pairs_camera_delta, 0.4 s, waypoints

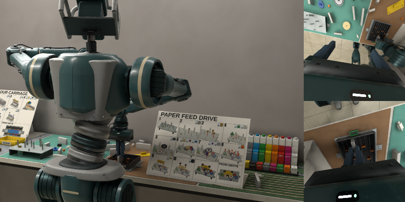R -146 248 1790, -2 99 16, -94 -8 33, 8. L -319 -14 1832, -2 99 16, 94 7 -34, 110. Base. Camera 1408, 1 -99 -17

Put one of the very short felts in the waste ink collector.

R: position x=+0 y=+15 z=+3 rotation rx=-0.4 ry=+0.1 rz=-0.5 grip=+11 | L: position x=+0 y=+0 z=+0 | base forward=+0 left=+0 turn_left=+0.0
